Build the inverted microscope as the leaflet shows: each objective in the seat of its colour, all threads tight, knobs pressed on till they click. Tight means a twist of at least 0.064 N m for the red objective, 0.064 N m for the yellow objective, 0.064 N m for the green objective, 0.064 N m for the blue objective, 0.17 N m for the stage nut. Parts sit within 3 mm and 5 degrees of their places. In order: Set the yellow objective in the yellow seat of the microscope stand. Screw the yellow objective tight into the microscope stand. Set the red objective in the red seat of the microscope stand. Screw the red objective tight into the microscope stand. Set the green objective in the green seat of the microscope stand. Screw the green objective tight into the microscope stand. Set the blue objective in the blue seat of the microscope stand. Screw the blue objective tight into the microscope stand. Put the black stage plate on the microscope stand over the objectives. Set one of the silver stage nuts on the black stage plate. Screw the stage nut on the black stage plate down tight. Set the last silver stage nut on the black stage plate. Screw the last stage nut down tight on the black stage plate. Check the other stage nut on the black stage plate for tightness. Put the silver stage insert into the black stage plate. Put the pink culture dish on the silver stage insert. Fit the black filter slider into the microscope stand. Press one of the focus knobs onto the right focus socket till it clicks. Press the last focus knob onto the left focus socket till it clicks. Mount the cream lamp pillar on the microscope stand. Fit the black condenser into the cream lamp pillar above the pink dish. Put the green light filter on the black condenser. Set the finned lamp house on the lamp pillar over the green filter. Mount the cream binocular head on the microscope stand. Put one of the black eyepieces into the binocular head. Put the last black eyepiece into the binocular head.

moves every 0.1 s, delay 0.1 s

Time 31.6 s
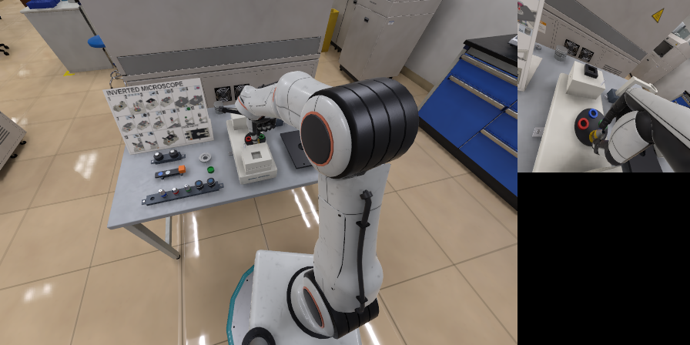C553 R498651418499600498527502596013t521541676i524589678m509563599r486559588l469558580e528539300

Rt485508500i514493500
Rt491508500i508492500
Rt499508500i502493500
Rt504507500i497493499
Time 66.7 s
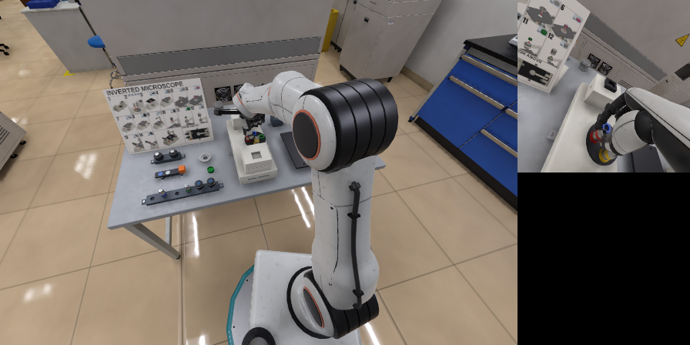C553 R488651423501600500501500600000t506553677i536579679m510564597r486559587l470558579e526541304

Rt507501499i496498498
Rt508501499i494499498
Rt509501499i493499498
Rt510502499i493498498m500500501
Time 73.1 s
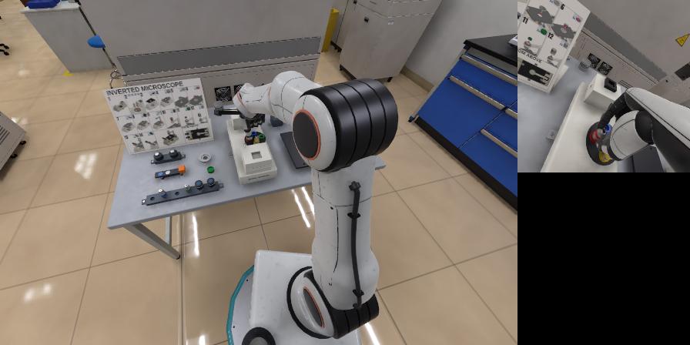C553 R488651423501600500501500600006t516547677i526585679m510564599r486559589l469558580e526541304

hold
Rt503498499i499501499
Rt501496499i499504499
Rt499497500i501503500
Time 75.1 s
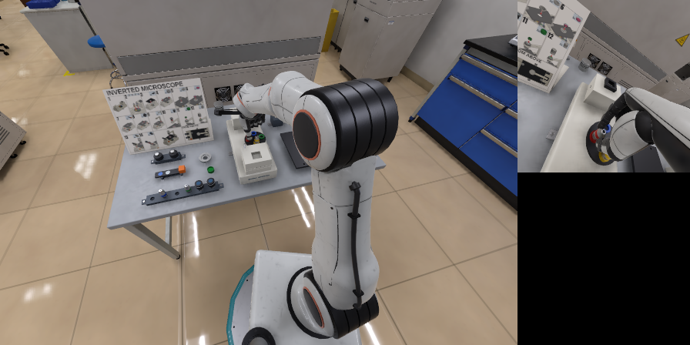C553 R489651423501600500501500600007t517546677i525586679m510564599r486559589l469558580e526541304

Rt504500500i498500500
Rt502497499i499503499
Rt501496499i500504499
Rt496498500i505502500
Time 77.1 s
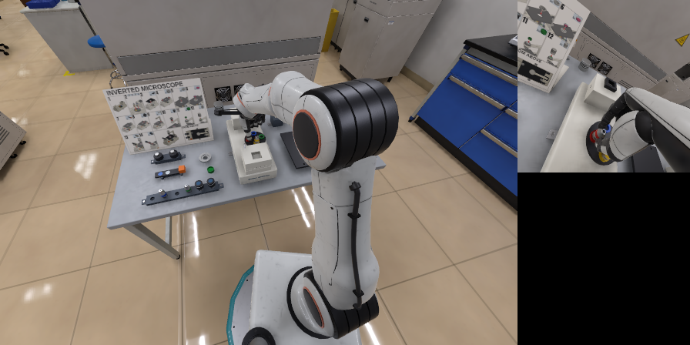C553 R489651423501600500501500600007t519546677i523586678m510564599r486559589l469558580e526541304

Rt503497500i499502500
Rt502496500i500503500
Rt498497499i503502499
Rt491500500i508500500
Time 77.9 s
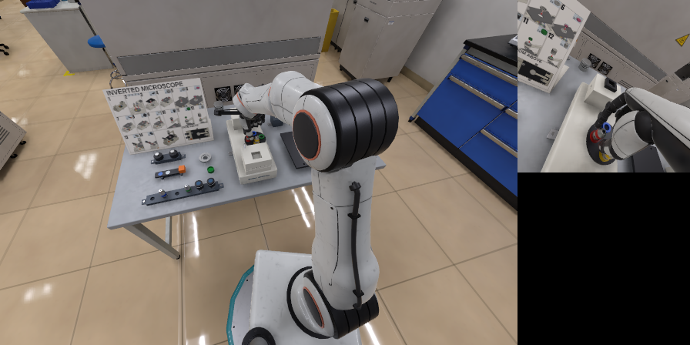C553 R488651423501600500501500600003t505549677i539582678m510564599r486559589l469558580e526541304

Rt503507499i497493499
Rt505506500i496494499
Rt505503500i497496499
Rt505502500i496497499
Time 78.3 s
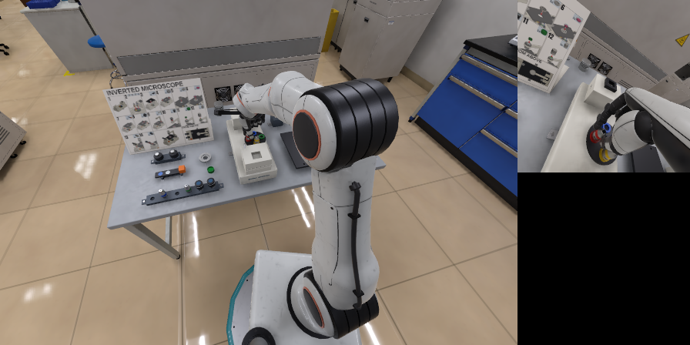C553 R488651423501600500501500600000t506553677i537579679m510564599r486559589l469558580e526541304

Rt506501499i495498498
Rt508500499i495498498
Rt508500499i494498498
Rt509501499i493497498
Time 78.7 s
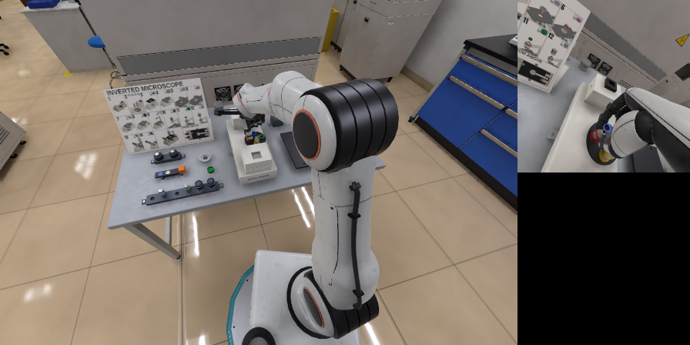C553 R488651423501600500501500600002t510550677i532583679m510564599r486559589l469558580e526541304

R501499499t509502499i493496498
Rt509504499i495495498
Ri497495499
Rt503499500i498500500
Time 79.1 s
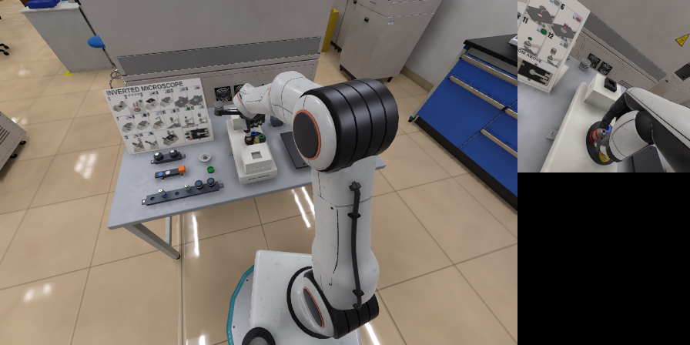C553 R489652423501600500501500600007t520546677i523586678m510564599r486559589l469558580e526541304

Rt501496500i499503500
Rt499496500i501503500
Rt494498500i506502500
Rt488503500i512498500
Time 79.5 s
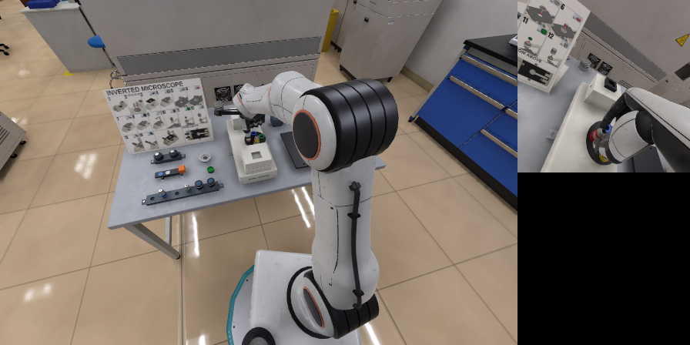C553 R488652423501600500501500600012t519542677i524589679m510564599r486559589l469558580e526541304

Rt485507500i514493500
Rt489509499i511492499
Rt496508499i504493499
Rt502507500i498494499
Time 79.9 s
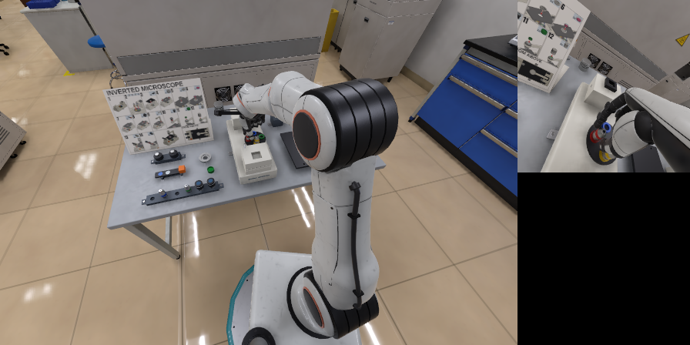C553 R488652423501600500501500600000t504551676i539581678m510564599r486559589l469558580e526541304

Rt504506500i495494499
Rt505503500
Rt505502500i497497499
Rt506501500i497497499
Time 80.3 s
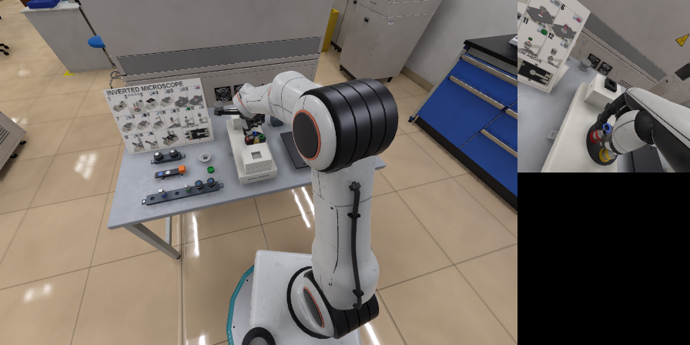C553 R488651423501600500501500600000t507553677i536580678m510564599r486559589l469558580e526541304

Rt507500500i496498499
Rt508500499i494498498
Rt509501499i493498498
Rt509502498i493497498
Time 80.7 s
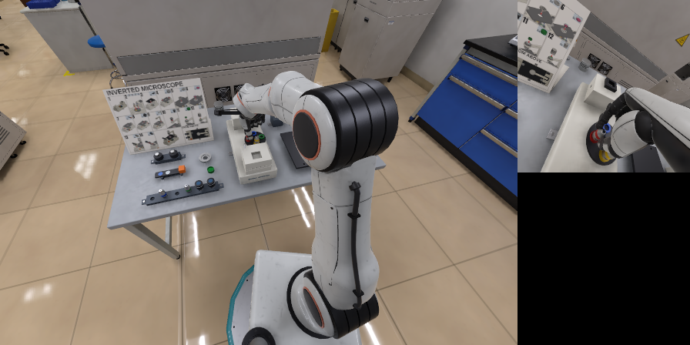C553 R488652423501600500501500600004t512548677i529584679m510564599r486559589l469558580e526541304

Rt509503499i494496499
Rt508504499i496495499
Rt504500500i497499500
Rt502497499i499502499
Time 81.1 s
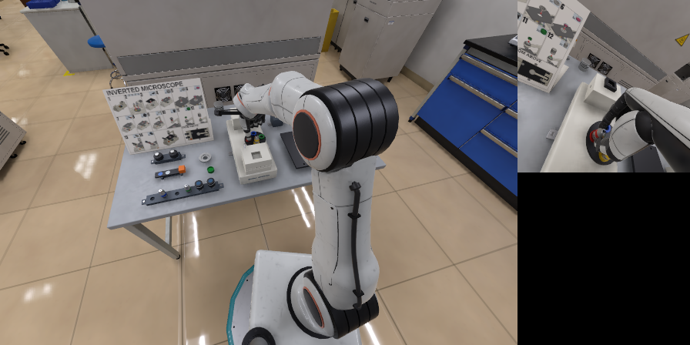C553 R489652423501600500501500600008t520546677i522586679m510564599r486559589l469558580e526541304

Rt501496499i500503499
Rt497497500i504502499
Rt490500500i510499500
Rt485505500i514495500
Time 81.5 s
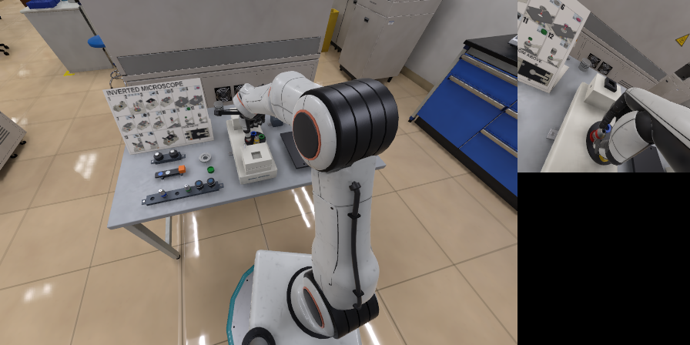C553 R488652423501600500501500600012t516542677i527589678m510564599r486559589l469558580e526541304

Rt486509500i513493500
Rt493509500i507493500
Rt500508500i500494500
Rt504507499i496493499
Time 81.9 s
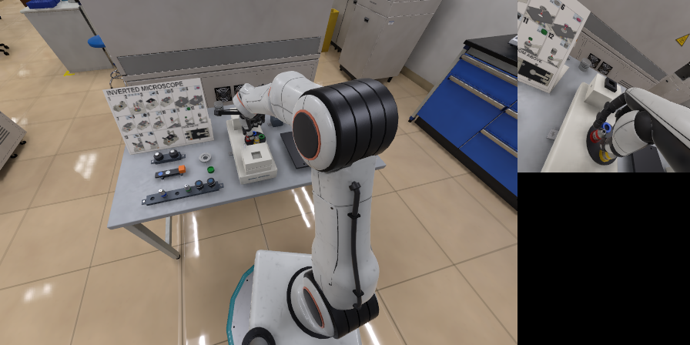C553 R488652423501600500501500600000t504552677i539580678m510564599r486559589l469558580e526541304

Rt505505500i496494499
Rt505503500i497496499
Rt505501500i496497499
Rt506500499i495498498
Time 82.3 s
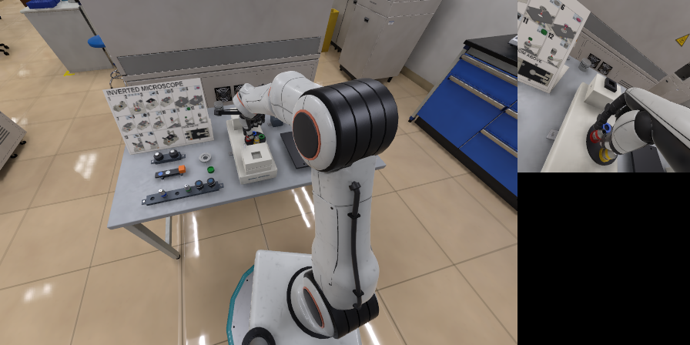C553 R488651423501600500501500600000t507553677i536580679m510564599r486559589l469558580e526541304

Rt507500499i494499498
Rt509501499i494498498
Rt509502499i493497498
Rt510503499i494496498
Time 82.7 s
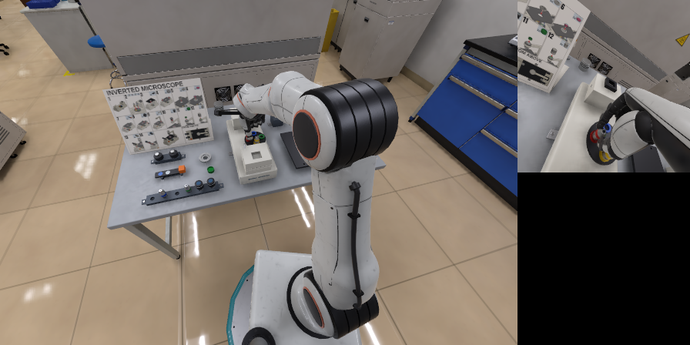C553 R488652423501600500501500600005t514548677i528585679m510564599r486559589l469558580e526541304

Rt508504499i495495498
Rt506504499
Rt503498500i499501500
Rt502495500i500504500
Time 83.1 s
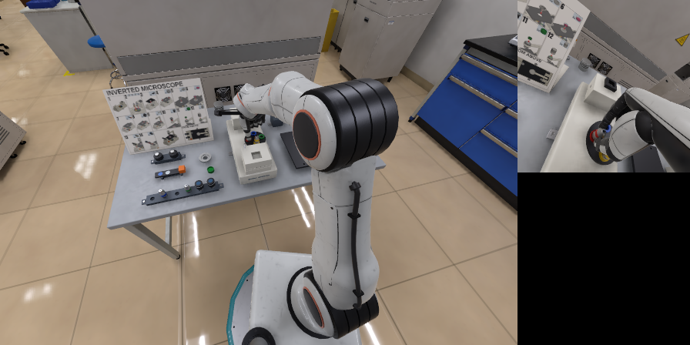C553 R489652423501600500501500600008t520546677i523587678m510564599r486559589l469558580e526541304

Rt499496500i501503500
Rt493499500i507501500
Rt486504500i512496500
Rt485508500i514493500
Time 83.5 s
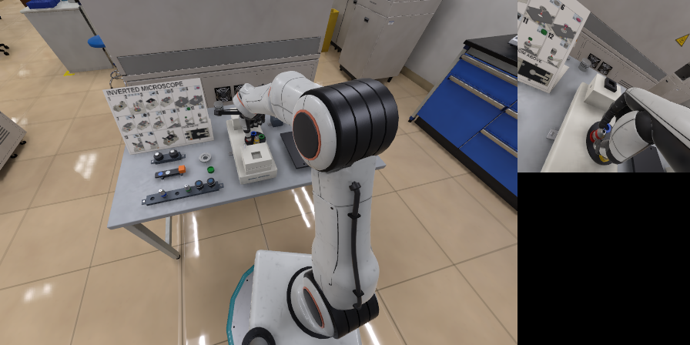C553 R488652423501600500501500600011t513543677i530588678m510564599r486559589l469558580e526541304

Rt490509499i509492499
Rt498508499i503493499
Rt502507499i497494499
Rt505506500i496494500
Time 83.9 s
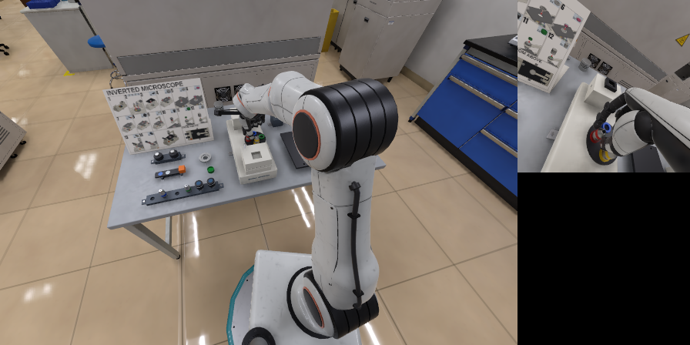C553 R488652423501600500501500600000t505553676i538579678m510564599r486559589l469558580e526541304

Rt505503500i496496499
Rt505502500i497497499
Rt506501500i496498499
Rt507500499i495498498
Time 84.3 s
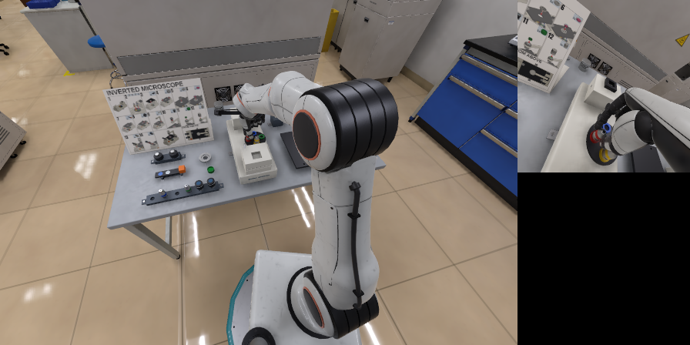C553 R488651423501600500501500600000t507553677i535580679m510564599r486559589l469558580e526541304

Rt508500499i494498498
Rt509501499i494498498
Rt509502499i493497498
Rt509504499i494496499
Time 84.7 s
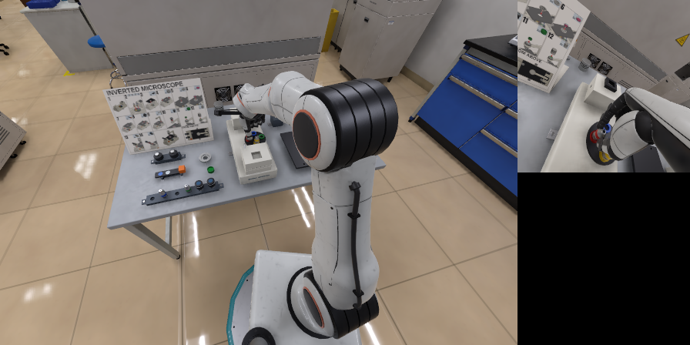C553 R488652423501600500501500600006t515547677i527585678m510564599r486559589l469558580e526541304

Rt507504499
Rt503499500i498500500
Rt502496499i500503499
Ri500503499
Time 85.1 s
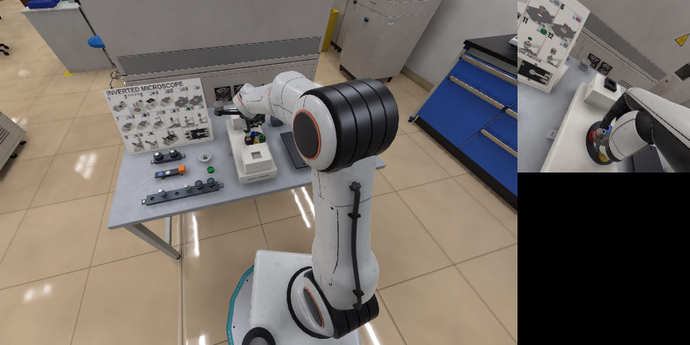C553 R488652423501600500501500600008t520545677i522587679m510564599r486559589l469558580e526541304

Rt496498500i505502500
Rt488501500i510498500
R501499499t484506500i514494500
Rt487508500i512492500
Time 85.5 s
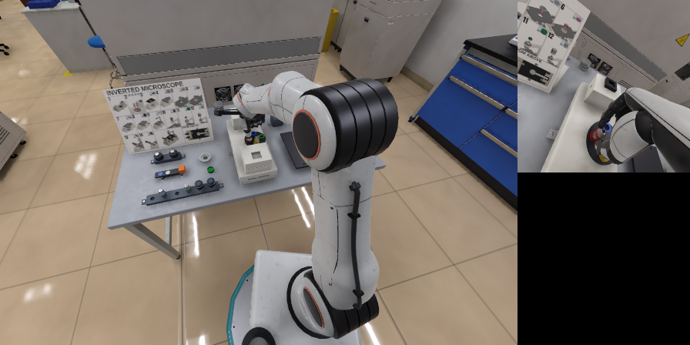C553 R488652423501600500501500600009t509545677i533586678m510564599r486559589l469558580e526541304

Rt495508500i505493500
Rt501507500i499494499
Rt504507500i496494499
Rt505504500i496495499
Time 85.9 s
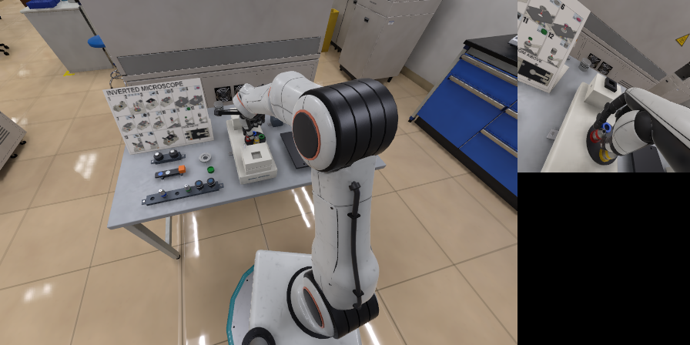C553 R488652423501600500501500600000t506553677i537579678m510564599r486559589l469558580e526541304

Rt505503500i497496499
Rt505502500i496497499
Rt507501499i496498498
Rt508500499i494499498
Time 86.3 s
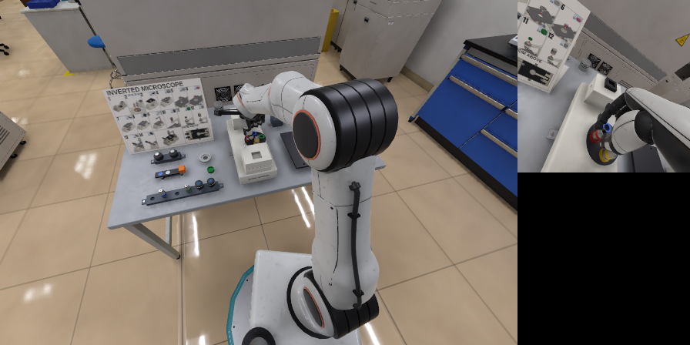C553 R488652423501600500501500600000t507552677i535581679m510564599r486559589l469558580e526541304

Rt509500499i494498498
Rt509501499i493497499
Rt509503499i494496499
Rt508504499i495495499
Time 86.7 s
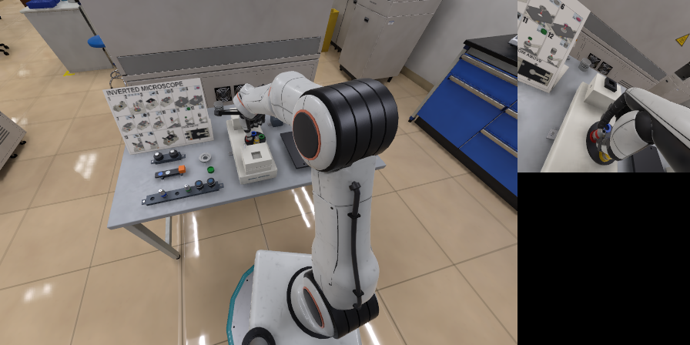C553 R489652423501600500501500600007t517547677i525586679m510564599r486559589l469558580e526541304

Rt505500499i497499499
Rt502498499i498502499
Rt501496499i500504499
Rt498497500i503503500
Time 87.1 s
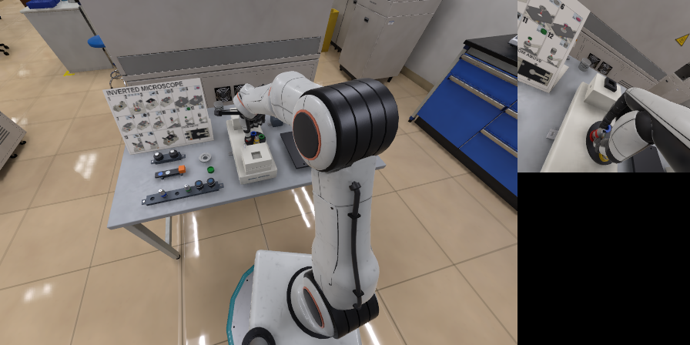C553 R488652423501600500501500600010t521544676i522588678m510564599r486559589l469558580e526541304

Rt492500500i509500500
Rt486505500i513495500
Rt485508500i513492500
Rt491508500i508492500
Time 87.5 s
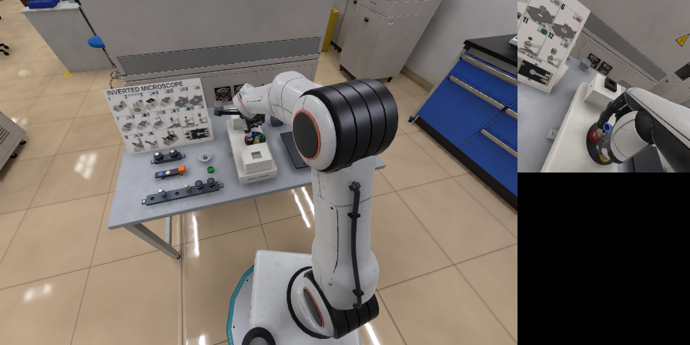C553 R488652423501600500501500600006t507547677i536585678m510564599r486559589l469558580e526541304

Rt498507500i501493499
Rt503507500i497494499
Rt505506500i496494499
Rt505503500i496496499
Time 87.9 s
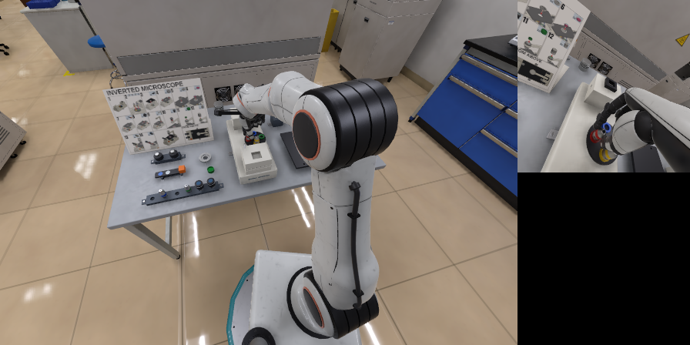C553 R488652423501600500501500600000t506554677i537579678m510564599r486559589l469558580e526541304

Rt505502500i496497499
Rt506501499i496498498
Rt508501499i495498498
Rt509500499i494498498
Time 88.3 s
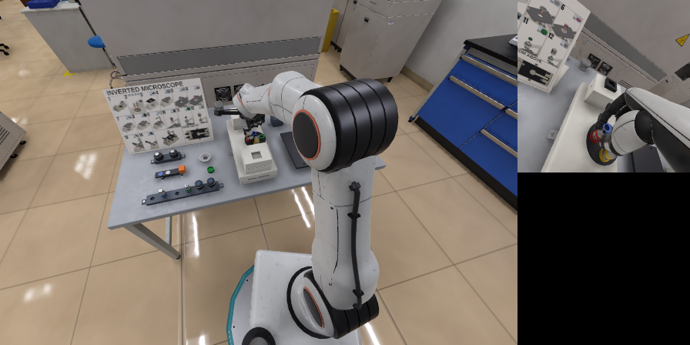C553 R488652423501600500501500600001t509551677i533582678m510564599r486559589l469558580e526541304

Rt509501499i493498499
Rt509502499i493496499
Rt508504499i494496499
Rt507505499
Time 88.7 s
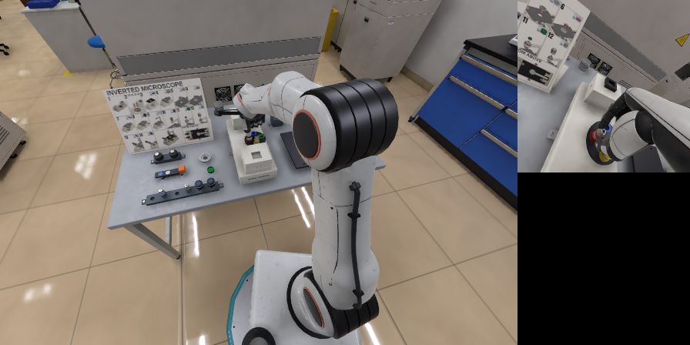C553 R489652423501600500501500600007t518546677i524586679m510564599r486559589l469558580e526541304

Rt503499499i499500499
Rt501496499i500503499
Ri501503499
Rt494498500i506501500
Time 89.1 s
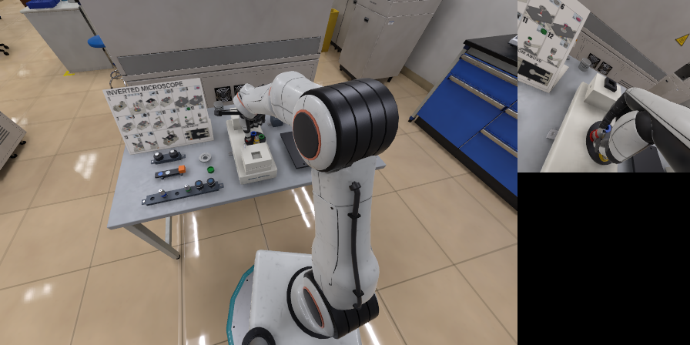C553 R488652423501600500501500600011t521543676i523588678m510564599r486559589l469558580e526541304

Rt488502500i512498500
Rt484507500i514494500
R501499499t489509500i510492500
Rt496508500i504493500
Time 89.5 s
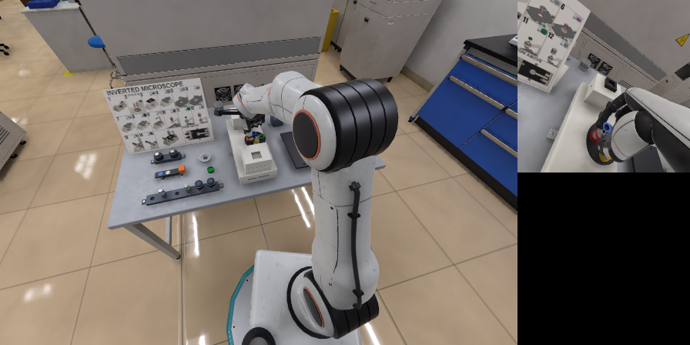C553 R488652423501600500501500600006t506547676i537585678m510564599r486559589l469558580e526541304

Rt502507500i498493499
Rt504506500i495494499
Rt505504500
Rt505502500i497497499
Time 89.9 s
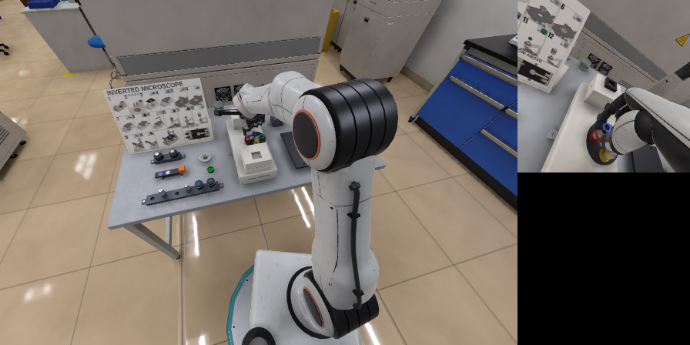C553 R488652423501600500501500600000t506553677i536579678m510564599r486559589l469558580e526541304

Rt506502500i497497499
Rt507501499i496498498
Rt508501499i494498498
Rt509501499i493498498
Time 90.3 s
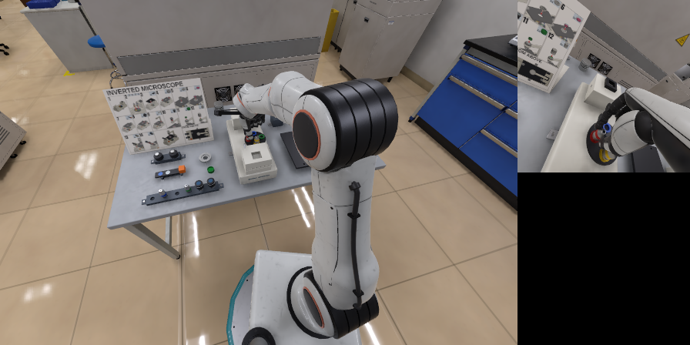C553 R488652423501600500501500600002t510550677i532583679m510564599r486559589l469558580e526541304

Rt509502499i493497498
Rt509503499i494496499
Rt508504499i496495499
Rt504500500i497499500
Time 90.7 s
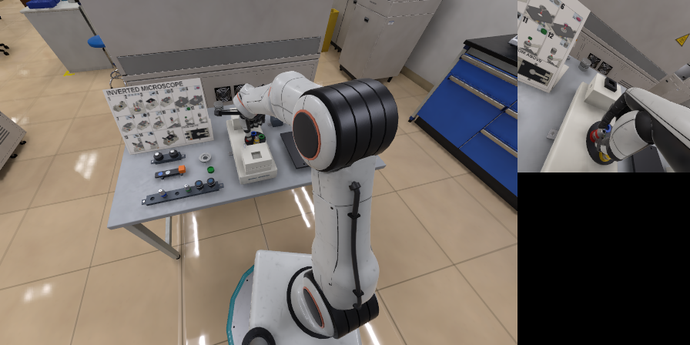C553 R489652423501600500501500600007t519546677i523586679m510564599r486559589l469558580e526541304

Rt502497499i499502499
Rt501496499i500503499
Rt497497499i504502499
Rt490500500i509500500
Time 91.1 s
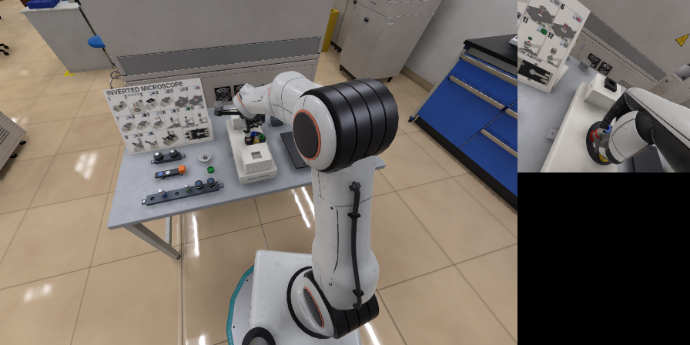C553 R488652423501600500501500600012t520543676i523589678m510564599r486559589l469558580e526541304

Rt485505500i514495500
Rt486509500i513492500
Rt493509500i507492500
Rt500507500i500494499
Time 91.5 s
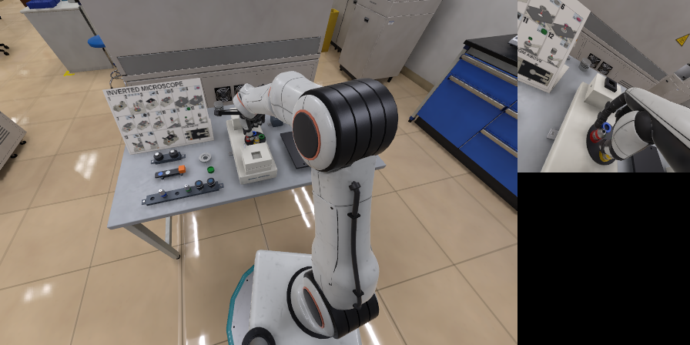C553 R488652423501600500501500600001t504550677i539581678m510564599r486559589l469558580e526541304

Rt504507500i496494499
Rt505506500i496495499
Rt505503500i497496500
Rt505502499i496497499
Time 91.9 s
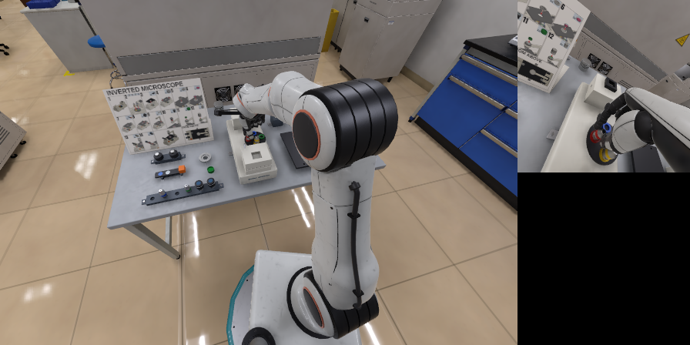C553 R488652423501600500501500600000t506554677i536579679m510564599r486559589l469558580e526541304

Rt507501499i496498498
Rt508501499i494499498
Rt509500499i494498498
Rt509501499i493497498
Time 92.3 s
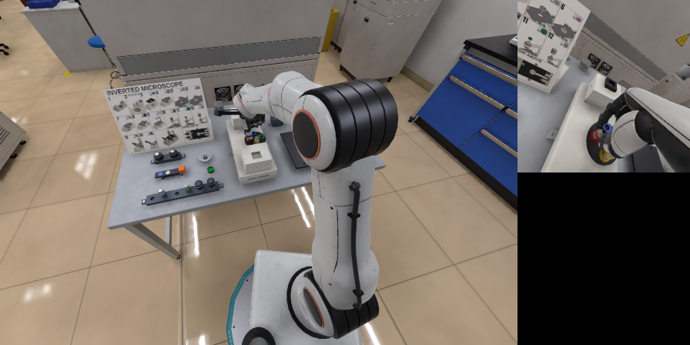C553 R488652423501600500501500600003t512549677i530584678m510564599r486559589l469558580e526541304

Rt509503499i494496499
Rt508504499i495496499
hold
Rt503498499i498501499
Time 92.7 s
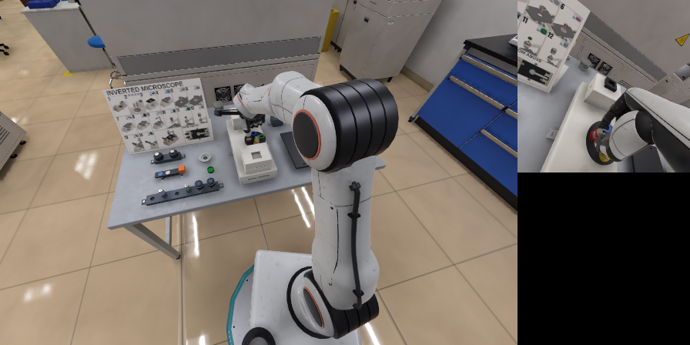C553 R489652423501600500501500600007t519546677i523586679m510564599r486559589l469558580e526541304

Rt501496500i499504500
Rt499496500i501503500
Rt493499500i507501500
Rt487503500i513496500
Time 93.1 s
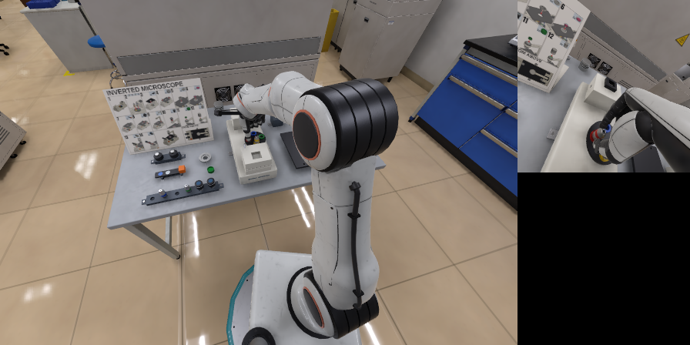C553 R488652423501600500501500600012t520543677i523589679m510564599r486559589l469558580e526541304

Rt485508500i514493500
R501499499t490509500i509492499
Rt497508500i502493499
Rt503507499i498494499
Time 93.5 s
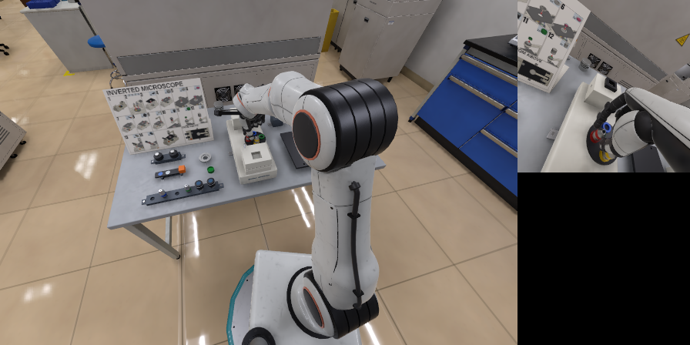C553 R488652423501600500501500600001t504550677i539581678m510564599r486559589l469558580e526541304

Rt505506499i496494499
Rt505503500i497496499
Rt505502500i497497499
Rt506501500i496498499
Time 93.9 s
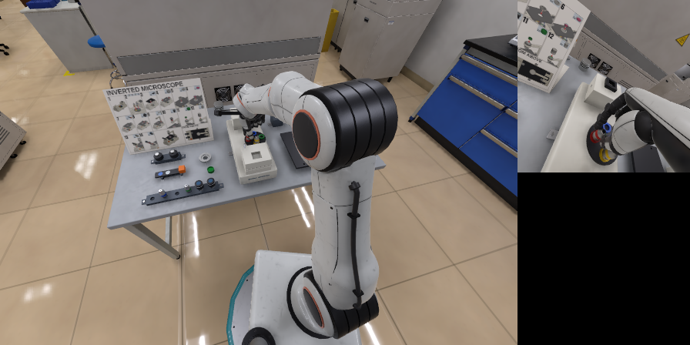C553 R488652423501600500501500600000t506553677i536580678m510564599r486559589l469558580e526541304

Rt507501500i495498499
Rt509501499i494498498
Rt509501499i493498498
Rt510502498i493497498
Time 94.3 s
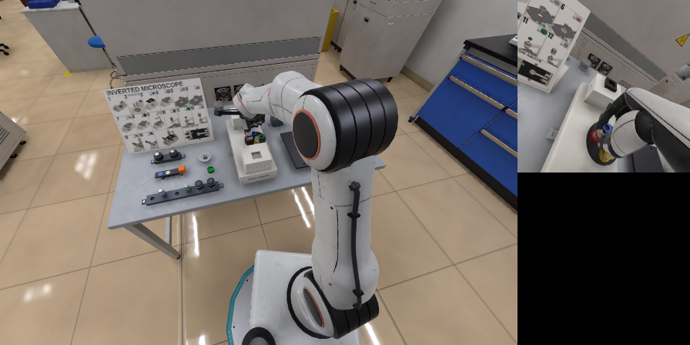C553 R488652423501600500501500600004t513548677i529584679m510564599r486559589l469558580e526541304

Rt509503499i494496499
Rt507504499
Rt504499500i498500500
Rt502496499i499503499
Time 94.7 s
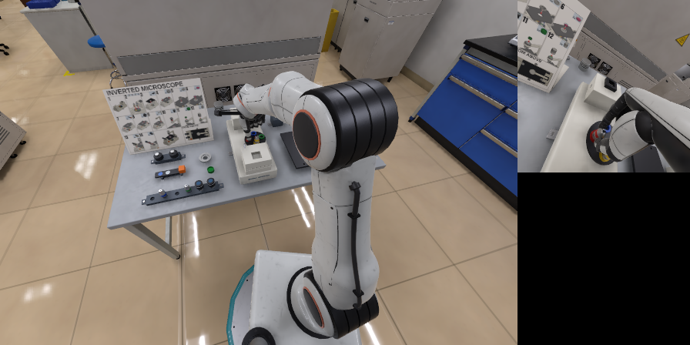C553 R488652423501600500501500600008t519546677i523586679m510564599r486559589l469558580e526541304

Ri500504499
Rt496498500i505502500
Rt489502500i510498500
Rt485506500i514494500
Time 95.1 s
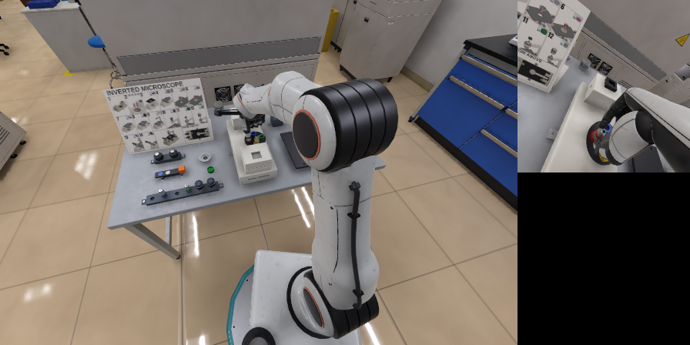C553 R488652423501600500501500600013t518542676i526589678m510564599r486559589l469558580e526541304

Rt487508500i512492500
Rt494508500i505493499
Rt501507500i499493499
Rt504507500i496494499
